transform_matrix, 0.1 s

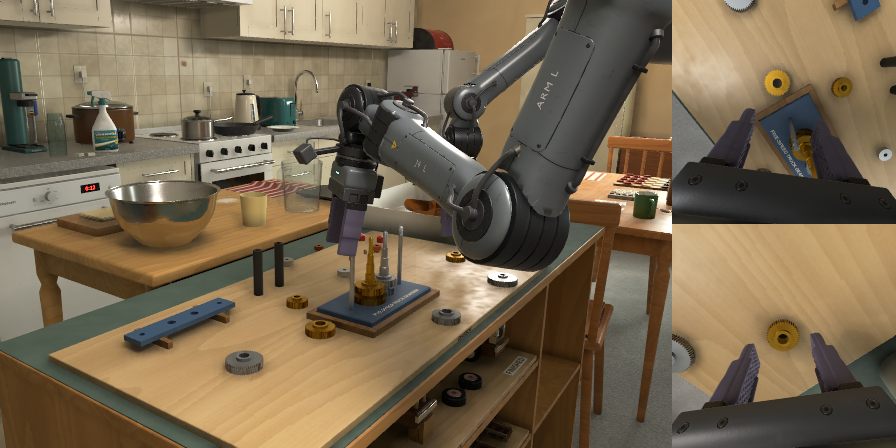R 467 -341 71, 1 0 -100, 86 -51 1, 58. L 468 114 159, 11 12 -99, 75 -66 0, 63. Base. Camera -54 890 425, 55 -80 -25, -82 -57 1
right matrix: 0.513 0.859 0.010 0.467 0.859 -0.513 0.001 -0.341 0.006 0.008 -1.000 0.071; gripper: 0.058
left matrix: 0.648 0.754 0.108 0.468 0.743 -0.657 0.124 0.114 0.165 0.000 -0.986 0.159; gripper: 0.063
base: 0.000 0.000 0.000

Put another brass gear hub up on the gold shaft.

right matrix: 0.513 0.859 0.009 0.467 0.859 -0.513 0.001 -0.341 0.005 0.008 -1.000 0.070
left matrix: 0.542 0.838 0.064 0.473 0.833 -0.546 0.093 0.128 0.112 0.003 -0.994 0.130
